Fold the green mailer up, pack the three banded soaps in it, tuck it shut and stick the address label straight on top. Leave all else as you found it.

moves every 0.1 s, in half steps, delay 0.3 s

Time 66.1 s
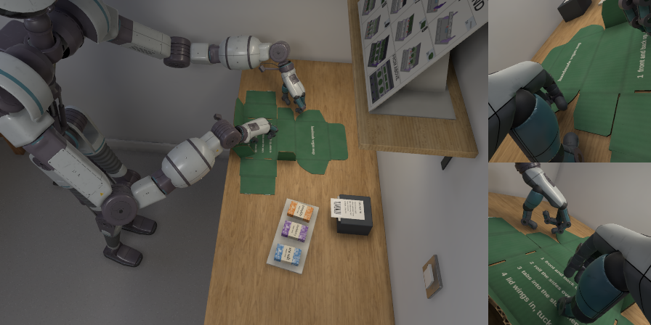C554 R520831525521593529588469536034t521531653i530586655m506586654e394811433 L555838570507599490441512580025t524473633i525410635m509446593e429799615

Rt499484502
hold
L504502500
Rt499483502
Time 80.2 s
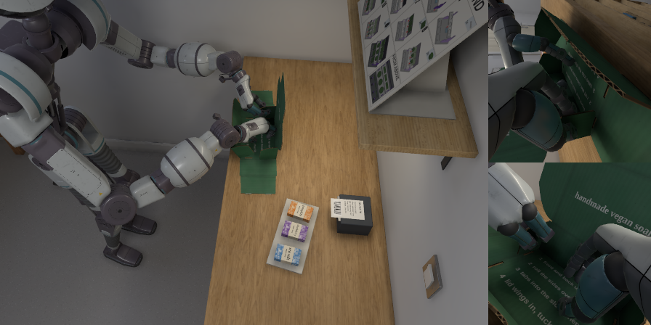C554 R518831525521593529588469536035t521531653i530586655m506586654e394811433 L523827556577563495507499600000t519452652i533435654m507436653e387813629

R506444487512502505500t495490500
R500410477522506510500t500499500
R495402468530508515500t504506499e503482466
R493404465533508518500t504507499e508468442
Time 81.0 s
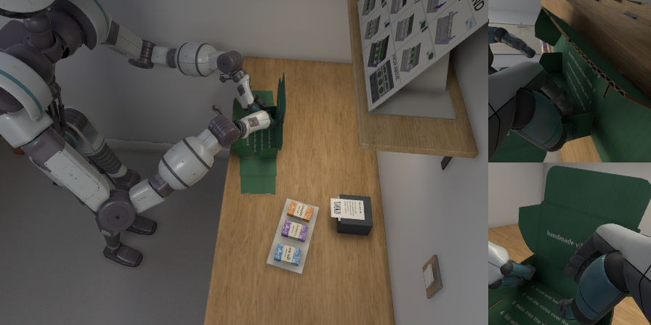C554 R516807519514586549593472524037t520528653i530586655m506586654e395807425 L524827556577564495507500600000t520452652i533435654m507436654e388813629

R513430419534508519500
R513432419534508519500
R522432430536508518500
R534434443536508518500
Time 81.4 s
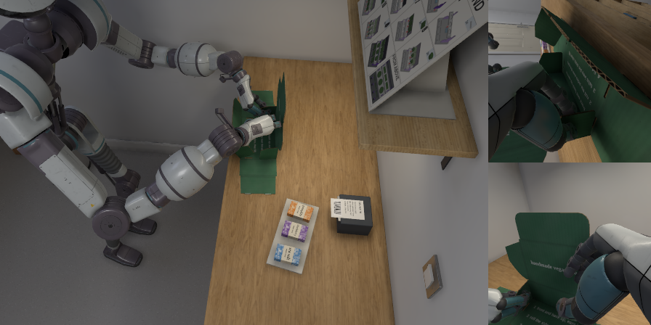C554 R517791507508574567597478514036t521529653i530586655m506586654e394803416 L524827556577564495507500600000t519452652i533435654m507436653e387813629

R553438467534508519500
R573444490533508518500
R573464518527506514500
R554486538517506509500e534488531
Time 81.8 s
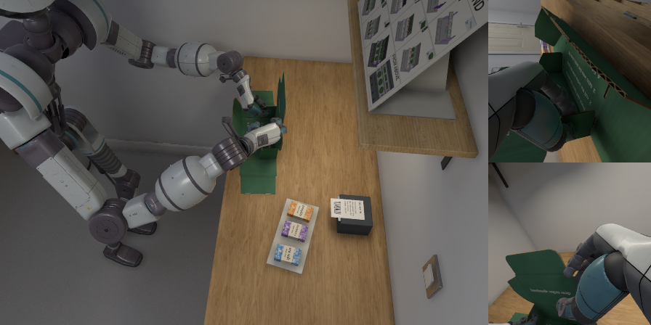C554 R521773491503553585599490503036t521529653i530586655m506586654e395801412 L524827555577564495507500600000t520452652i533435654m507436653e387813629

R530508552509504504500e518490508
R514520559e507498508
R507526560e505498504
R508526562499502498500e506494499
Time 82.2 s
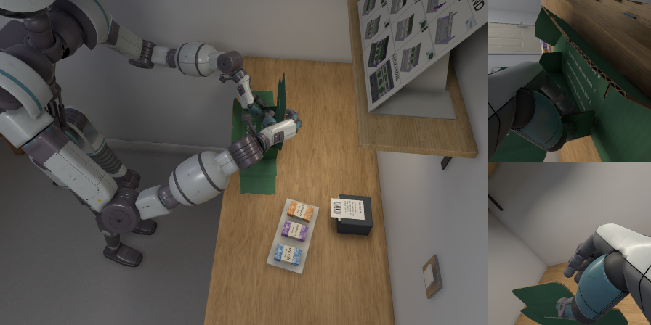C554 R532765495502539592600499499036t521529653i530586655m506586654e404797419 L524827556577564495507500600000t519452652i533435654m507436653e387813629

R509524548e504496500
R505518529e501502506
R505510513e499502505
hold
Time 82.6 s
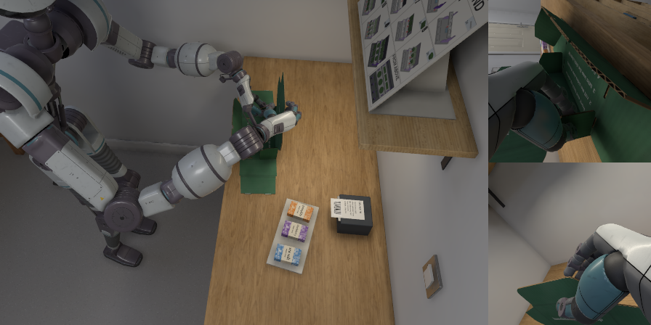C554 R533768507503537593600498497036t521529653i530586655m506586654e406795419 L524827555577564495507500600000t519452652i533435654m507436653e387813629

hold
hold
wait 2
R507506500
R510508501
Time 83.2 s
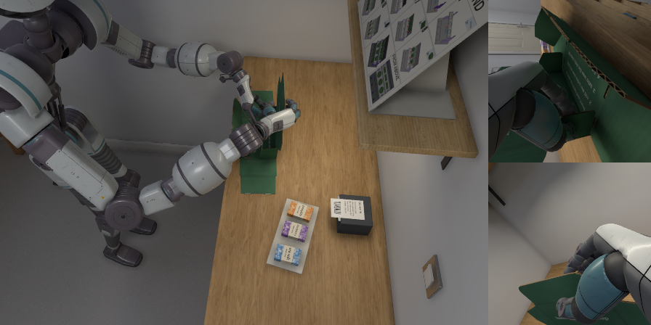C554 R533769511504538593600498497036t521529653i530586655m506586654e406795420 L524827556577564495507500600000t519452652i533435654m507436653e387813629

R512508500
R510506501
hold
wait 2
Rt500503500i500496500m500497500
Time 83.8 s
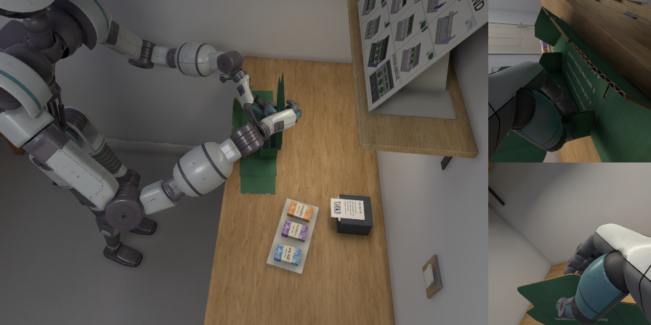C554 R534770511504537593600498497036t521529653i530586655m506586654e407795421 L524827556577564495507500600000t519452652i533435654m507436653e387813629

Rt500504500i500495500m500496500
Rt500504500i500495500m500496500
Rt500504500i500495500m500496500
Rt500504500i500495500m500496500
Ri500494500m500496500
Rt500504500i500494500m500496500
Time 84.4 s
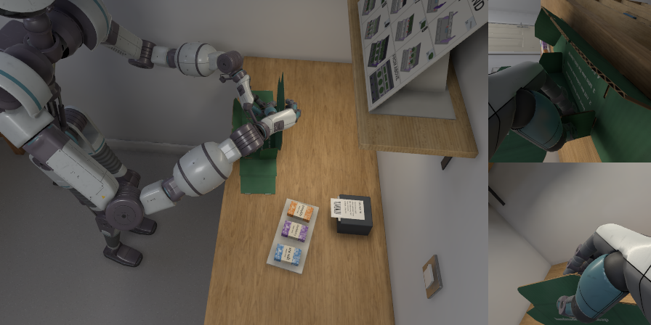C554 R534770511504538593600498497030t522532653i530582655m506583654e407795421 L524827556577564495507500600000t519452652i533435654m507436653e387813629

Rt500504500i500494500m500496500
Rt500504500i500494499m500496500
Rt500504500i500494499m500496500
Rt500504500i500494500m500496500
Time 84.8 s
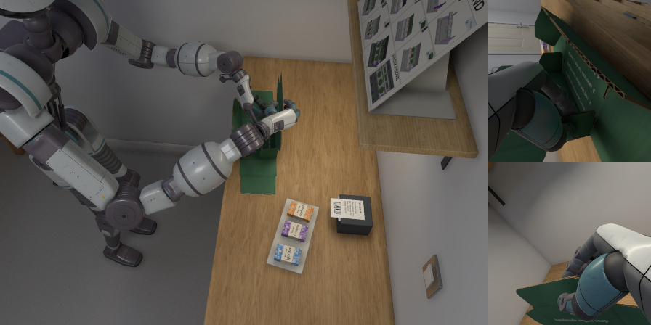C554 R534770511504538593600498497019t522537653i530575655m506578654e407795421 L524827556577564495507500600000t519452652i533435654m507436653e387813629

Rt499504500m500496500
Rt499504500i500496500m500496500
Rt500504500m500496500
Rt500505500i500499500m500496500
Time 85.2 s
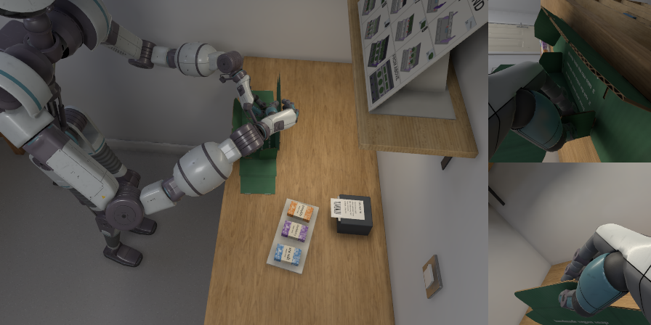C554 R534770511504538593600498497008t522542653i530568655m506573654e407795421 L524827555577564495507500600000t519452652i533435654m507436653e387813629

Rt500499500m500495500
Rt501508497i500492497m500499499
Rt502517494i499486495m500497498
Rt503524491i499484493m500496497
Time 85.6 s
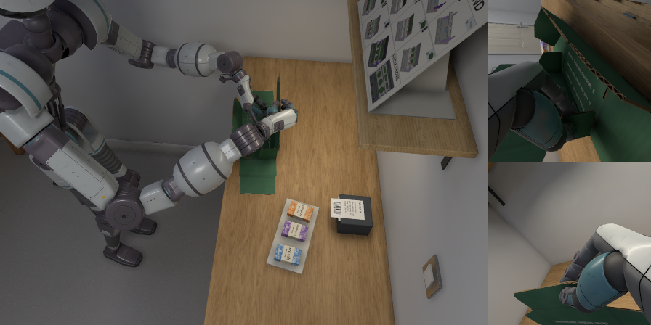C554 R534770511504538593600498497001t521546654i530566655m506568654e407795421 L524827555577564495507499600000t519452652i533435654m507436653e387813629

Rm500495497
R506506499501500495500i499483493m500494497
R509506499499500487500
R509508499499500478500
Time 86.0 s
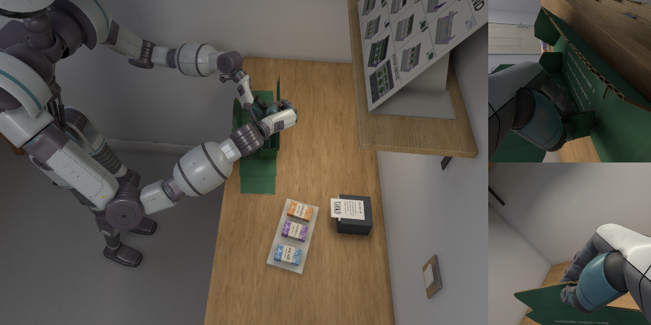C554 R534770511504538593600498497000t521547653i530565655m506566654e407795421 L524827555577564495507500600000t519452652i533435654m507436653e387813629

R511510498500500468500e486508487
R512512500499500463500e485506483
R513514499497500460500t502522491m501497498e486514499
R513520499497500460500i500481492m500499499
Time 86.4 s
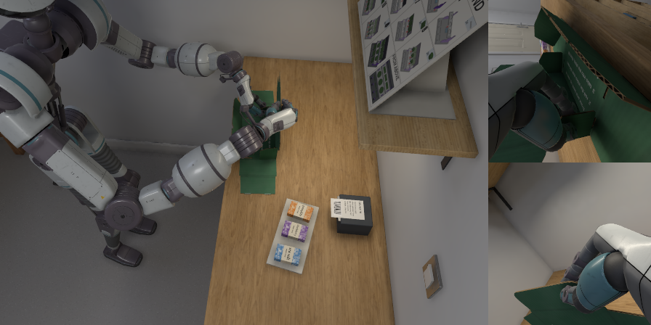C554 R534770511508537593599486497000t521547653i528565655m506565653e405797421 L524827556577564495507500600000t519452652i533435654m507436653e387813629

R514526501499500459500
R516532500500500461500t499521492i501479491
R521540500498500462500
R523548500497500460500t494517494m500498500
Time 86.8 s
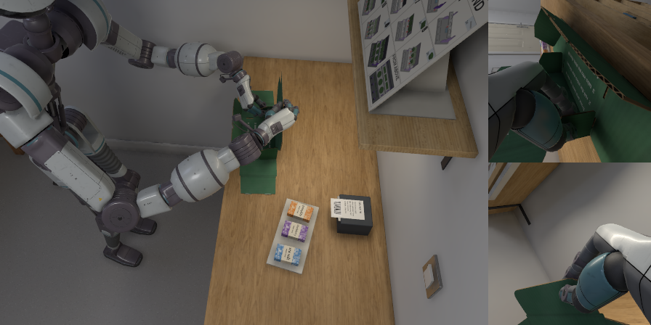C554 R536770511518534592591458497000t524548652i527567656m506563652e402799421 L524827556577564495507499600000t519452652i533435654m507436654e387813629

R524554502497500460500t495518493i497478491m501498499
R521562504497500460500
R516560504497500460500e503514577
R513558502499500463500t499518493m500491496e509502543
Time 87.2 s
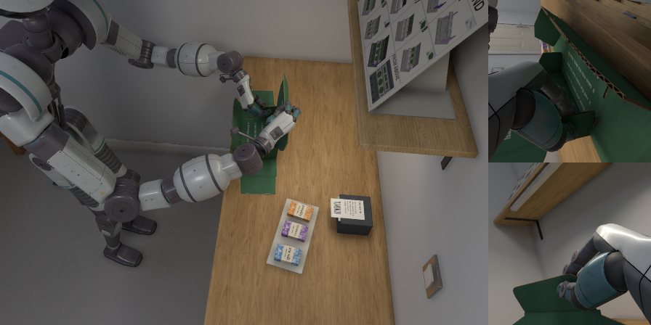C554 R539775510528528592575434497000t529551652i533570656m506565653e400807435 L524827556577564495507499600000t519452652i533435654m507436654e388813629

R510556501500500468500e512494525
R509556499498500473500t501519492i501482493m500488494e514492515
R507554500497498479500e515488505
R507548500497498488500e513490495
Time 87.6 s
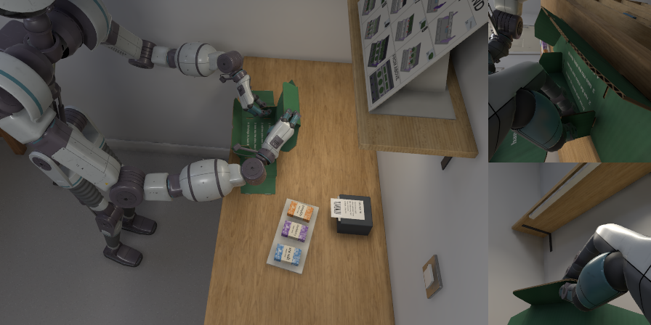C554 R541783511534521592556417498000t525551652i528568656m506570655e400811450 L524827556577564495507500600000t519452652i532435654m507436654e388813629

R507532500t504520492i500485494m502487495e507494489
R503508501501498509500e496500470
R498480501500498521500t506521492m501483493e484504449
R494460501500498528500i500486495m501482493e480502433
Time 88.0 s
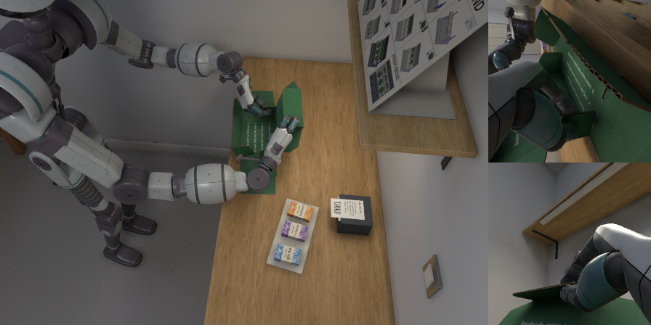C554 R542791511538515591540408498001t522549653i529566655m505574656e403809453 L524827556577564495507499600000t519452652i533435654m507436653e387813629

R491452501501498534500
R491456501501500534500m501486494
R494464501502500531500
R498480501501500522500
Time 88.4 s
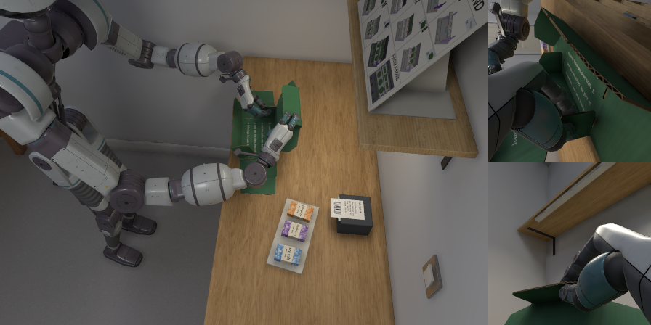C554 R540785510535519592551414498000t524549653i529566655m506570655e401809445 L524827555577564495507500600000t519452652i533435654m507436654e387813629

Rt504522491m501491495
R504506502
hold
hold
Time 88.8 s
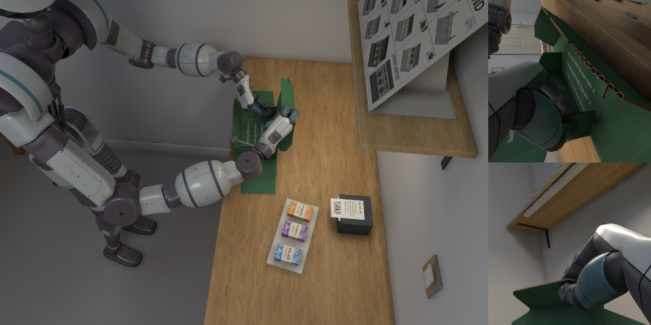C554 R538777510531524592566425498000t525549653i529567656m506566654e400806430 L524827555577564495507500600000t519452652i533435654m507436654e387813629

Rt504521491
R507506500t502510497i500493498m500496498
R505506497499500503500t500499500i500500499m500501500
R505504493i500501500
R505502485
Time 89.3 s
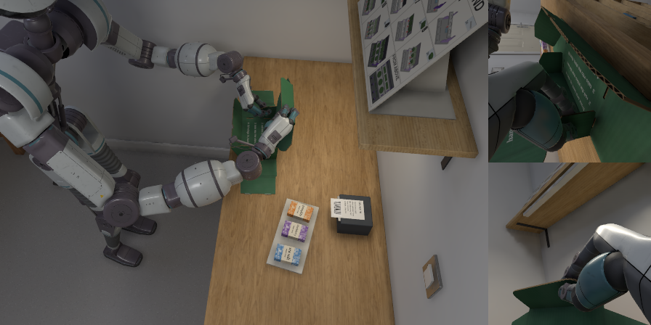C554 R538777510531524592566425498000t526549653i529567656m506567654e400806429 L524827555577564495507500600000t519452652i533435654m507436654e388813629

R506494466t500500499m500501500
R505486449t500499500i500501500m500502500e496488465
R504482435t499495500i500506500m500505500e495484456
R501484434497498499500t497489500i500513499m500508500e493482456
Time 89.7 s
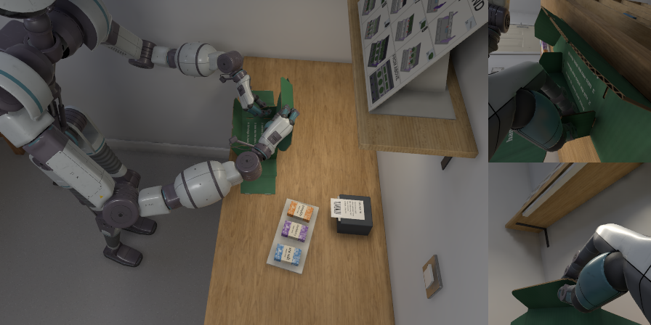C554 R538777509531525592566425498001t526547653i530569656m506568654e399805428 L524827556577564495507500600000t519452652i533435654m507436654e388813629

R490496434492494498500t496487500i500514499m500511500e491480449
R480508438484488496500t497487500m500512500e489478442
R468524437476484495500t498489500i500508499m500512500e488472435
R461532437471480494500t499489500i500508499m500511500e487468434
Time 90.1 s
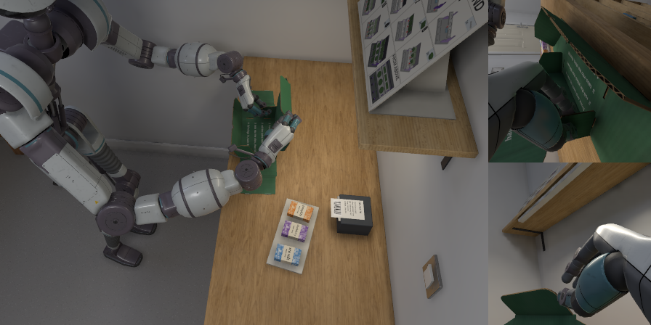C554 R537772496530526592566425499016t524540653i530578655m506575654e398802420 L524827555577564495507500600000t519452652i533435654m507436654e388813629

R457534437467478491500t500489501i500510500m500511501e485464435
R456540440467478491500t500490500i500510500m500510500e488464440
R458538444467476491500t500494500
R463540445466476494500t500498500
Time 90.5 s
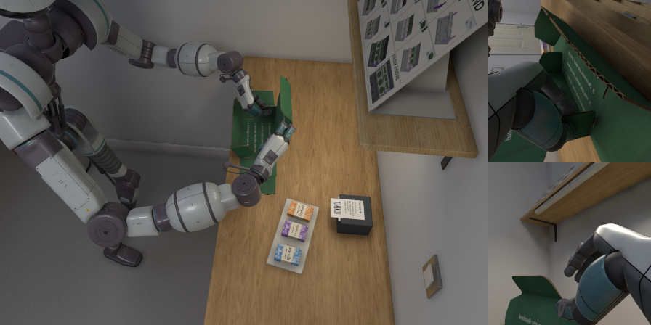C554 R530776484523538589562423517040t522527653i530588654m506588654e396797407 L524827555577564495507500600000t519452652i533435654m507436654e387813629

R479548456466476494500
R498558469465478492500
R513566479465478492500
R520570486465478492500e548460507
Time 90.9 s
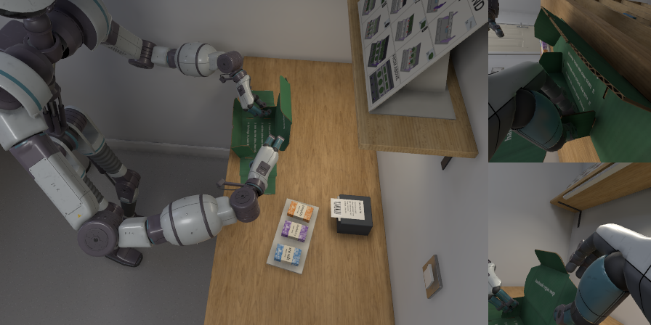C554 R519785470512559579551428546059t521518653i530597654m506598654e393790396 L524827555577564495507500600000t519452652i533435654m507436654e387813629

R519572489466478494500
R517572490465478492500
R517576493465478492500
R513576495467478491500
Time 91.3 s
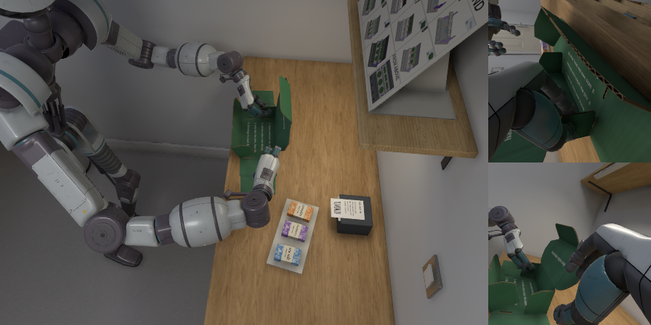C554 R520798465506576565537438569059t522518653i530598654m506598654e400783395 L524827556577564495507500600000t519452652i533435654m507436654e387813629

R506578494476478491500
R502576492485476490500e527492526
R499574491492476491500e526496529
R498564489497478490500e523498531
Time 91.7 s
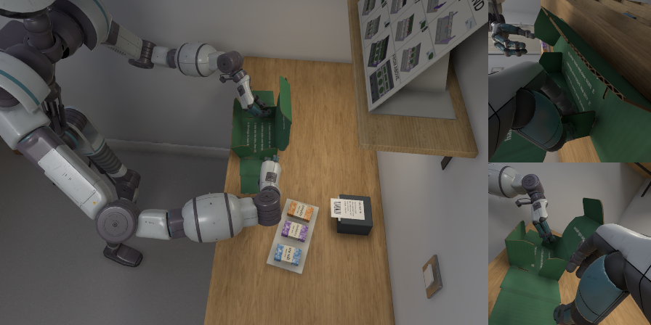C554 R522814463502588547521454586059t522518653i530598654m506598654e409777400 L524827555577564495507500600000t519452652i533435654m507436654e387813629

R499544494499486494500
R502518499
hold
hold
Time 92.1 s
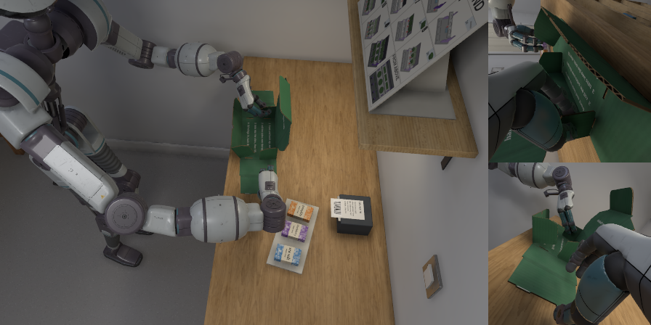C554 R520828461502590543504457590059t522518653i530598654m506598654e414777406 L524827555577564495507499600000t519452652i533435654m507436654e387813629

hold
hold
R504512500 L509504499497502506500
R503518501 L509482499494502506500
L507462500491502505500
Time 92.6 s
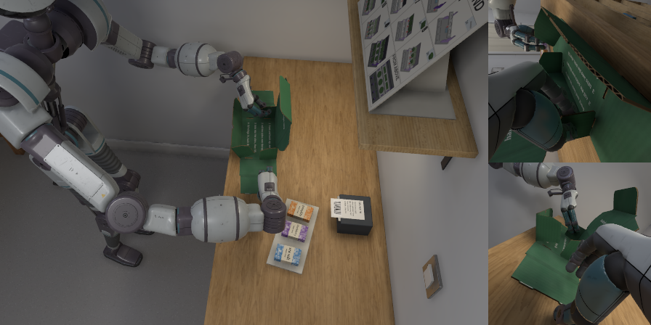C554 R520828461502590543503457590059t522518653i530598654m506598654e414777407 L524827555577564495507500600000t519452652i533435654m507436654e387813629

R499510503t499499500 L503452501492500502500t505467485i496520490m500513493e513494502
R498510508 L501464502
R498510517t497498500 L500484500498500501500
R500508532 L503496501498500501500
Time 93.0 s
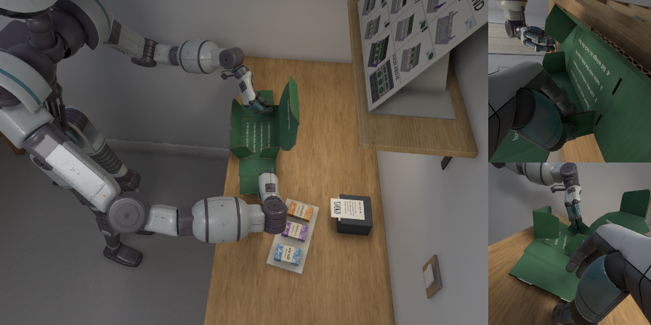C554 R521830461502591542503458591057t523520653i530598654m506598654e414777407 L525822555575565491508504600000t520452652i533435654m507435655e389811630

R503508545
R501508550
R500506548 L500508500502500499500i497518491m500514492
R499500538t500499500 L500522500504500500500
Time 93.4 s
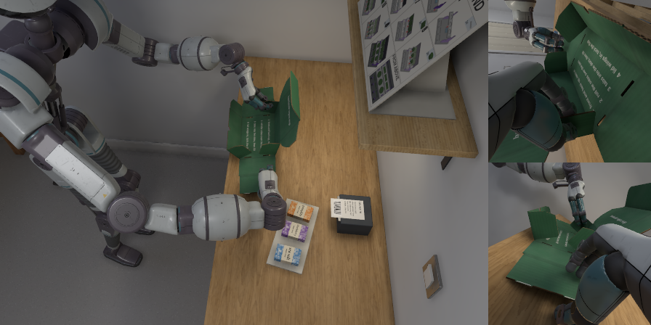C554 R521829465502591542503458591058t521519653i530598654m506598654e414778408 L525818555575566490507506600000t520452652i532436653m507435655e391811630

R499490526506500499500 L499538498506500499500
R499480519509500499500 L499548498509502499500
R499472514507500500500t501503500e499496494 L498550497509502499500
R497470518504500500500e498494492 L496546498
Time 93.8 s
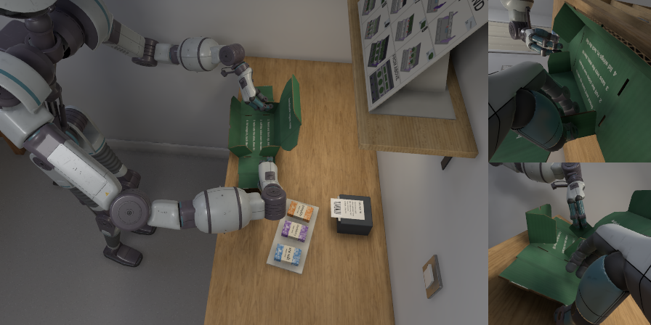C554 R521829473502591542503458591061t520516653i530598654m506598654e415779410 L525820556575566492507505600000t521453652i537437653m507435655e391811630

R494468522504500500500t501505500 L496542498504500500500
R492468530501500502500 L499544498t504466485m499510495
R496468537498500501500t501505500 L503542498
R499464547494500501500t500504500 L508536498501502506500
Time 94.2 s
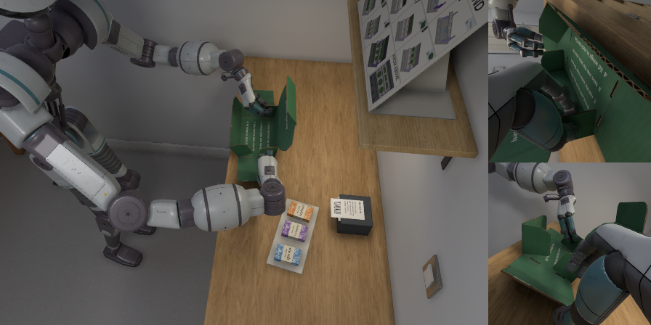C554 R520822476503589546503454589062t521515653i530598654m506598654e414779409 L525826556576564494507501600000t522453653i537436653m507437653e389812630

R500462551492500502500t500504500
R497464559491500501500
R497470562493500500500e512486500
R498476561493500500500
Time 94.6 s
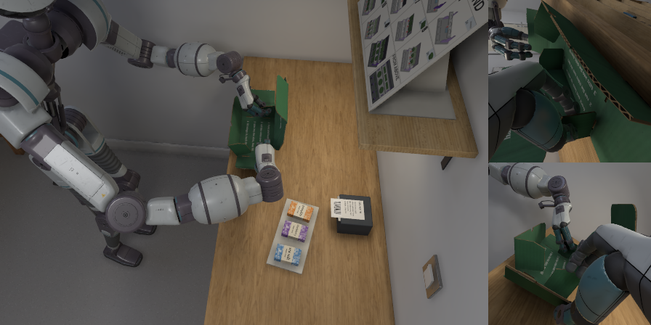C554 R518816483502590544503456590059t521518653i530598654m506598654e414779408 L524827556577563495506500600000t520454653i537436653m505438653e387812630

R502480559492500502500
R504488558492500502500t501501500
R506494554494500501500
R507500547493500500500
